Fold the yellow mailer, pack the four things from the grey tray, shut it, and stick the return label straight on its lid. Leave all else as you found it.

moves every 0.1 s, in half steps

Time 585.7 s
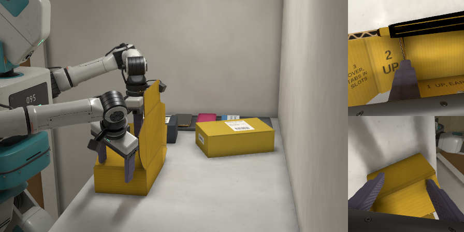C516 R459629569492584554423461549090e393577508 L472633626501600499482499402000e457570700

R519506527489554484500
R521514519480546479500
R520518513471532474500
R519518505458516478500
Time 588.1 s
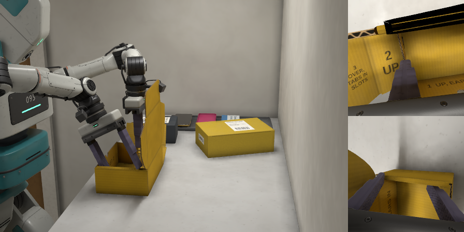C516 R466634573544588483417547530090e397552525 L472633626502600499482499402000e457570700

R500510498495492505500
R499504496496494501500
R499502496
R501504494
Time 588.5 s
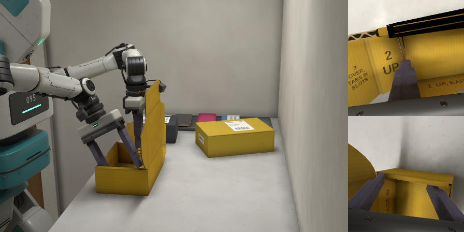C516 R466634573545587482416548525090e397551526 L472633626501600499482499402000e457570700

R501516494501500508500
R501528494505500515500e509512503
R501540494505500519500e514518502
R501550494506502521500
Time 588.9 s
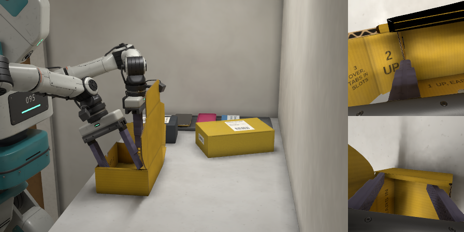C516 R466634573542589484414545525091e397552526 L472633626502600499482499402000e457570700

R497550494506502521500
R497548494505502515500
R500528498507512503500
R499502504509518494500
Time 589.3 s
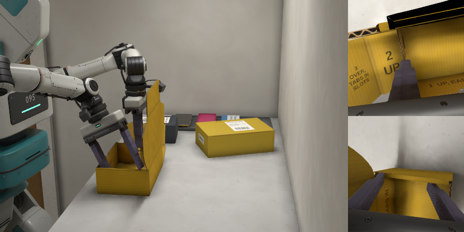C516 R467634573543589483416546528091e397552526 L472633626502600499482499402000e457570700

R485468507514508500500
R474432512519490507500
R474420514516474514500
R482428513509466517500
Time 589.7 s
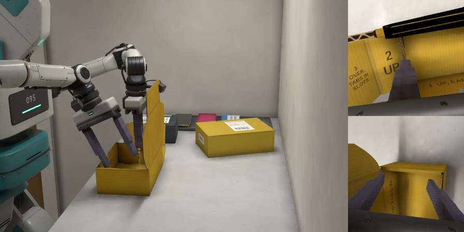C516 R462623575542590494414542528090e390550520 L472633626501600499482499402000e457570700

R491458510504476512500e484496490
R499488504501490504500
hold
hold
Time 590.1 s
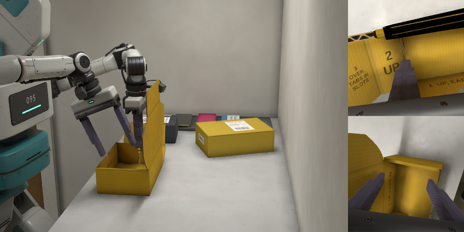C516 R461617577538592500409538518090e388550519 L472633626501600499482499402000e457570700

hold
hold
hold
R502504500
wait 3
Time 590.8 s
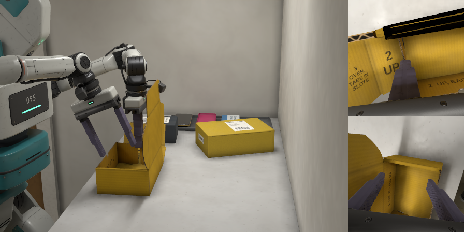C516 R461617576538592500409538518090e388550519 L472633626501600499482499402000e457570700

R507506495493466507460 L497468507502474498540
R510512488486432516460 L496426513499448494540e481452509
R510514484485422519460 L497422517495428493540
R508512489484420517500 L496452527492418499540
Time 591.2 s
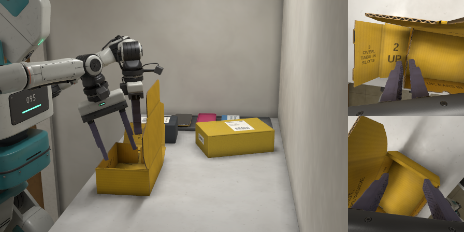C516 R463619574528596506407529479073e391555517 L471621629505600499516498401014e453563703

R511514490483418517460 L497474533488414504540
R510514488483418517460 L498482537488412504540e475490549
R510512486484420517460 L498484539488410504535e474490549
R510516486484422517460 L501488544489412506500e472498553
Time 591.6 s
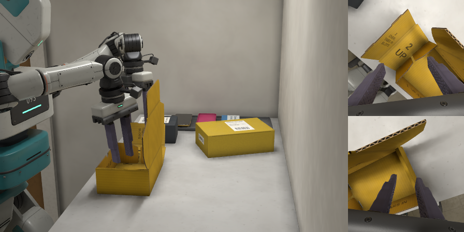C516 R465622571508599506439510421029e399561521 L471616638505600492579491439090e449561713

R508528489484430515460 L506494560485424510500
R507538493488444512500 L513498577482438515500
R505538495493468505500 L519504592481450517500
R502532498 L521518594479458522500
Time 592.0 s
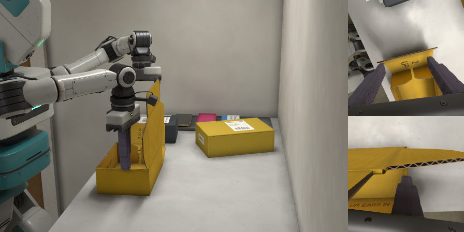C516 R466629570500600500469500405000e405566526 L474616653500598482597495477090e441568730

R500518500 L512552561477466530500
L504584522478476536500
R500518498500500502500 L498602488480486540500e507540505
L493596467482492537500e522530486
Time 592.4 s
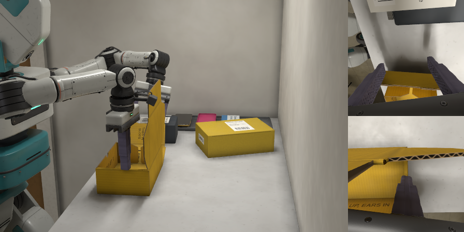C516 R466629570500600500469500405000e405566526 L474634659477590462597523495090e437579738

L489556447489492530500e530512473
L490512437494492523500
L492484440499494516500
L494474450500492510500
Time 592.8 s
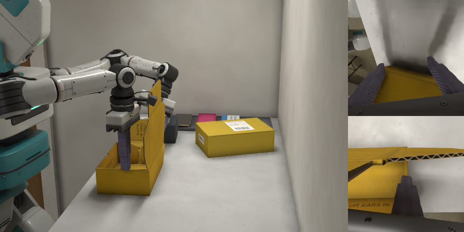C516 R466629570500600500469500405000e405566526 L472636646465583458592539499090e444580731

L495472454501486508500
L496474452501482506500
L496476450501480504500
L496480450500478502500
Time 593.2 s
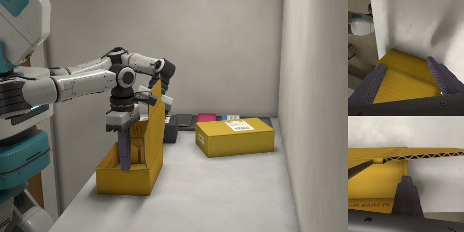C516 R466629570500600500469500405000e405566526 L470631636468583454590542512090e446578727

L498486448501472496500
L502492449502462488500
L505500459505452483500e482472513
L509508468507446481500e481464509
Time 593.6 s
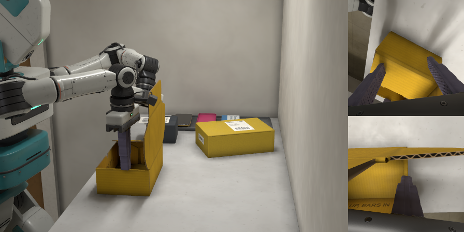C516 R466629570500600500469500405000e406566526 L470629628487586450587534536090e445573728

L514514475512454474500
L517518483521468468500
L519518491535484468500
L518516499544496471500
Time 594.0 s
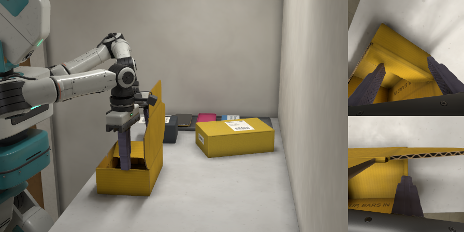C516 R466629570501600500469500405000e406566526 L473631623517591463580509559090e445562721

L515510504532500483500
L509506503513500494500
hold
hold
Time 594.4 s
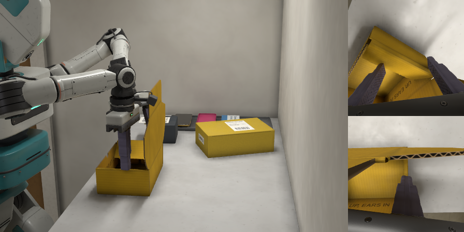C516 R466629570500600500469500405000e406566526 L474632624525594476580494559090e447557713

L507506505522516486500e500476465
Re500500500 L512508510542530471500
L510502509539526465500
L505492505527520467500
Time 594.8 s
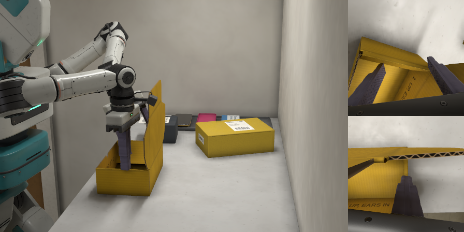C516 R466629570500600500469500405000e405565526 L475632625541591492584466542090e446550703

L500494500521518478500
L497506496519518493500
L500518498514520502500
L500524500509520507500
